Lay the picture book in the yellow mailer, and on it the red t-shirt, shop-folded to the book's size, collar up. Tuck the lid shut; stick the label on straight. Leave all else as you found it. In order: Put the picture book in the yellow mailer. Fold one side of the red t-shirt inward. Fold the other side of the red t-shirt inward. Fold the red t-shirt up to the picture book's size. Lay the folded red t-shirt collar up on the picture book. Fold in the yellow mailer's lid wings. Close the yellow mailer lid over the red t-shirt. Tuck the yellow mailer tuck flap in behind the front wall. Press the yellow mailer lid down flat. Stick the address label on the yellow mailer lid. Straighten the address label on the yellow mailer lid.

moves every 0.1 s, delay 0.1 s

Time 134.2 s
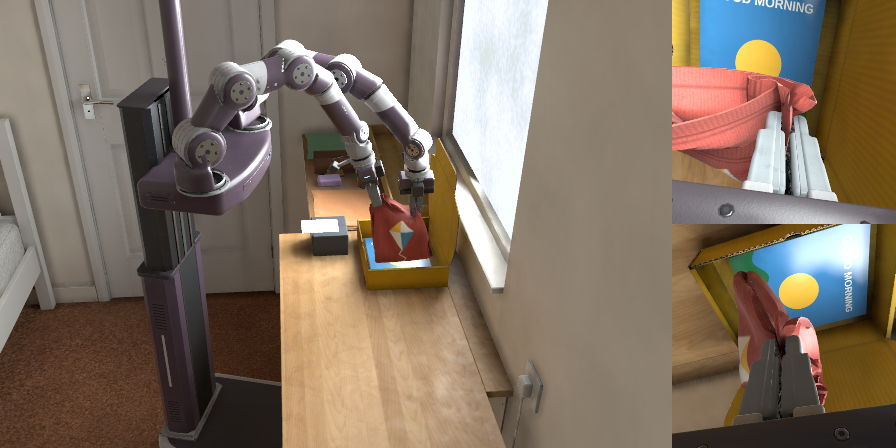C531 R531745688531595502499498600007e474638663 L557753689504599514600495503007e504653698

R498519500e501521499 L498519499e500522500
R498518500e500520499 L498518500e500521500
R499513499e499516498 L499513500e500517500
hold
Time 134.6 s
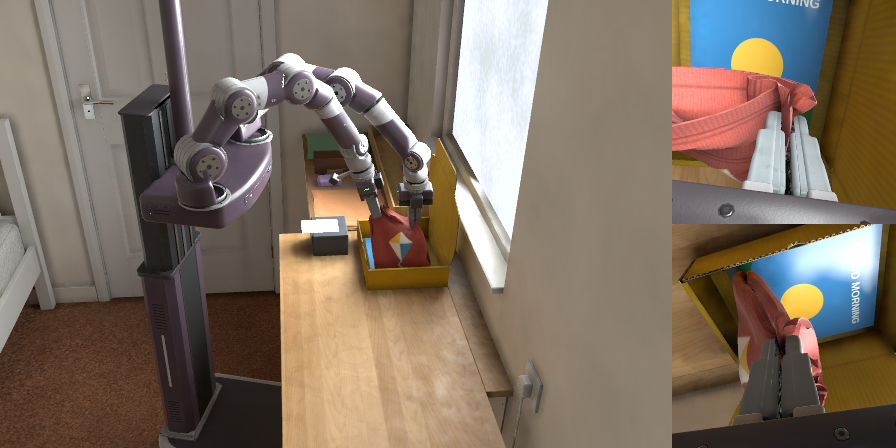C531 R531754688531595502499498600007e474647663 L557762688504599514600495503007e503662698

hold
R498499500 L499499499
hold
hold
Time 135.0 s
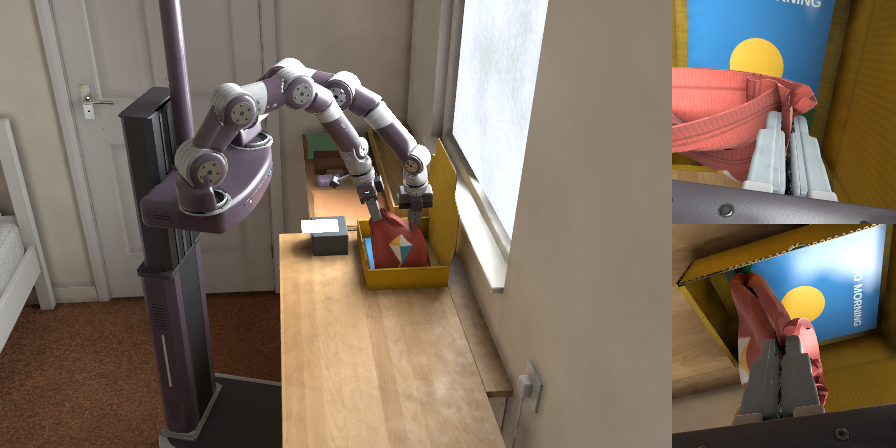C531 R531755688531595502499498600007e473649663 L557763688504599514600495503007e503664698

hold
R499500500 L499500500
R499501502 L499500502
R499502504 L499501504
R499503506 L500502505
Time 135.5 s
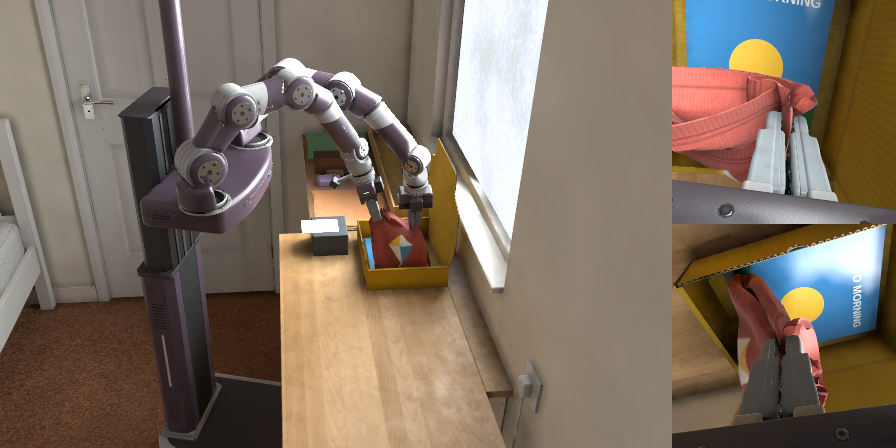C531 R532756688531595502499498600007e473649663 L557764689504599514600495503007e503664698

R500504508501500500500 L500503507499500500500
R500506510 L500504509
R500509512 L501506511499500500500
R501510513 L501507512498500500500
